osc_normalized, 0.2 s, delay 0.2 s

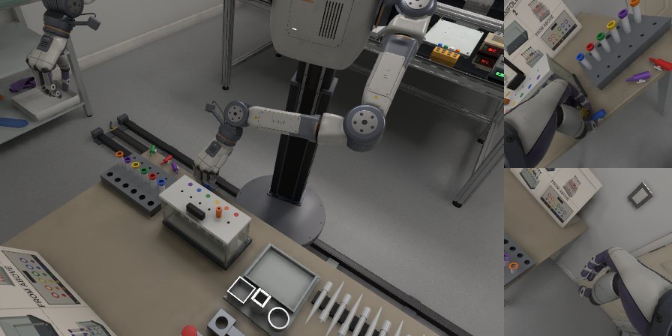R 518 -573 1043, 1 0 -100, 100 0 1, 16, tips 15 31 125, 24 62 125, 6 62 125, -10 41 66, -21 39 59. L 465 -165 839, 0 0 -100, -92 38 0, 12, tips 15 -27 125, 15 -65 125, 6 -43 74, -10 -40 66, -21 -39 59. Camera 1085 157 1593, -68 -20 -71, -37 92 9

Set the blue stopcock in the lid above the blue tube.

[0.000, 0.000, 0.000, 0.000, 0.000, 0.000, 0.66, 0.000, 0.000, 0.000, 0.000, 0.000, 0.000, 0.000, 0.000, 0.000, 0.000, 0.000, 0.000, 0.000, 0.000, 0.000, -0.001, -0.001, -0.051, 0.000, 0.000, 0.000, 0.75, 0.000, 0.000, 0.000, 0.000, 0.000, 0.000, 0.000, 0.000, 0.000, 0.000, 0.000, 0.000, 0.000, 0.000, 0.000]
